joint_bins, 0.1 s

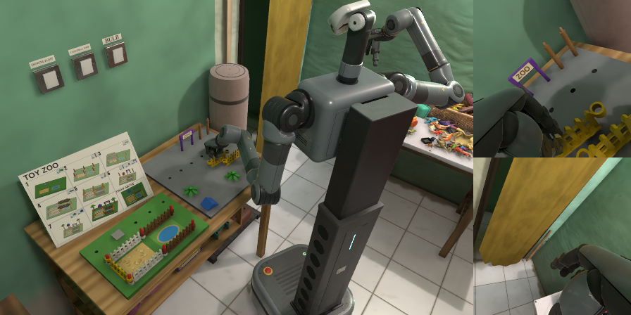R joints -28 68 66 122 -105 98 -156, 360 -451 485, 0 -1 -100, 92 -39 0, 96, tips 17 -13 122, 29 106 123, 6 107 125, -18 107 121. L joints -12 12 -16 108 -14 -63 37, 485 256 72, 0 1 -100, -95 -30 0, 0, tips 16 -39 124, 24 -55 125, 6 -54 124, -13 -41 58. Torso joints 754. Base. Camera -659 782 1107, 67 -38 -64, -47 -88 3

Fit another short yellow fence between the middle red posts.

128 128 128 128 128 128 128 255 128 128 128 128 128 128 128 128 128 128 128 128 128 127 130 138 128 117 127 0 128 128 128 128 128 128 128 128 128 128 128 128 128 128 128 128
